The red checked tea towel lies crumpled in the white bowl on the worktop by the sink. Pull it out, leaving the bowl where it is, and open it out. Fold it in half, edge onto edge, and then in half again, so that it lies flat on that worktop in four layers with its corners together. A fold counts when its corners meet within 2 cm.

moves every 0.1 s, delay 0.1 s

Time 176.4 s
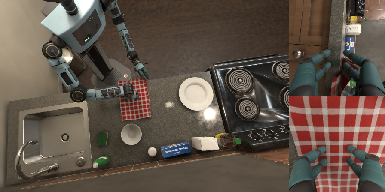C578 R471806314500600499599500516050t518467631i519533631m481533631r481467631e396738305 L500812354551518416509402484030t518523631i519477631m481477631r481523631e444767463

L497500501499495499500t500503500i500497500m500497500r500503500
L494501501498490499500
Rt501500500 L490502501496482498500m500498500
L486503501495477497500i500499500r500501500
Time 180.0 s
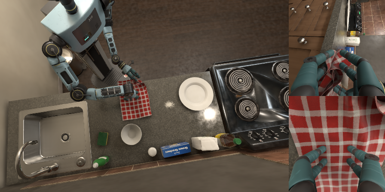C578 R471805315500600499599500516050t518467631i519533632m481533631r481467631e396738306 L481803352575525439519403483012t518514631i519486631m481475633r481514631e421766455

Ri500501500 Lm500520496
Rm500499500 Lm500522495
Lm500524494
L500495491496500500500m500526493
L500493492495500500500m500527492
L500492493m500529491
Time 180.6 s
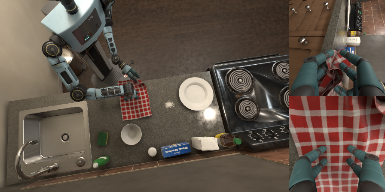C578 R471805314500600499599500516050t518467632i519533632m481533631r481467631e396738305 L481803352575526439519403482012t518514631i519486631m481476633r481514631e420766455

Rt501500500 L500491494494499499500m500530490
Rt501500499i500501499 Lm500519492
Rr500500499 Lm500498501
Lm500492503
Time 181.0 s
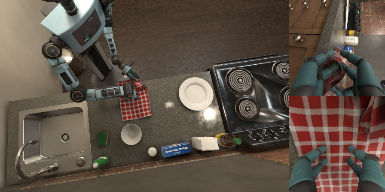C578 R471806313500600500599500516050t519467631i519533631m481533631r481467631e396737305 L481801350575523439519403486012t518514631i519486631m481500627r481516631e422766455

Rm500501500 Lm500489504r500497500
Lm500489503r500498500
R500501501t499500500 L499500501m500492502r500499500
hold
